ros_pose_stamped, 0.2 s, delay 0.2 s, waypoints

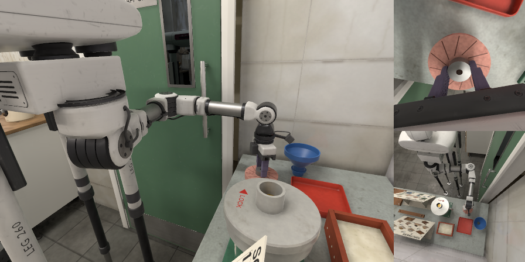R 532 403 83, 0 -1 -100, 46 -89 1, 39. Base. Camera 595 -263 513, -40 83 -38, 91 42 -5
pose: {position: {x: 0.5319, y: 0.4033, z: 0.0828}, orientation: {x: 0.972, y: 0.234, z: 0.000, w: 0.005}}
gripper: {position: 0.0387}
base: {forward: 0.0000, left: 0.0000, turn_left: 0.000}

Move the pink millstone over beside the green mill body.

pose: {position: {x: 0.5028, y: 0.3516, z: 0.1522}, orientation: {x: 0.983, y: 0.184, z: 0.000, w: 0.004}}
gripper: {position: 0.0283}
base: {forward: -0.0006, left: 0.0002, turn_left: 0.000}
